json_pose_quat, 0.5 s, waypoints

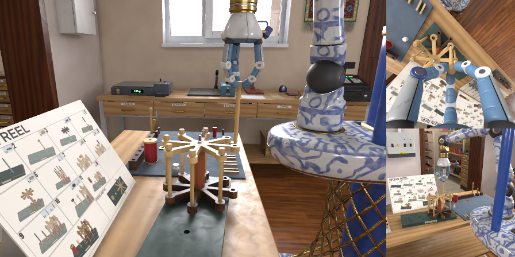R 360 263 334, 1 1 -100, -20 98 1, 10, tips 0 -12 146, 13 8 146, -10 6 146. Base. Camera 419 904 405, 7 -96 -28, -100 -7 0
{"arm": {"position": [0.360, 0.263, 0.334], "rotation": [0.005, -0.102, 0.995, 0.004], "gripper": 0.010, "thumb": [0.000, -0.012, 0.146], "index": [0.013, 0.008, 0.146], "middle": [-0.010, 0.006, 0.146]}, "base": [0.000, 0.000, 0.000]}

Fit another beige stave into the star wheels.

{"arm": {"position": [0.359, 0.261, 0.323], "rotation": [0.006, -0.099, 0.995, 0.002], "gripper": 0.000, "thumb": [0.000, -0.005, 0.143], "index": [0.002, 0.000, 0.140], "middle": [0.001, 0.002, 0.140]}}
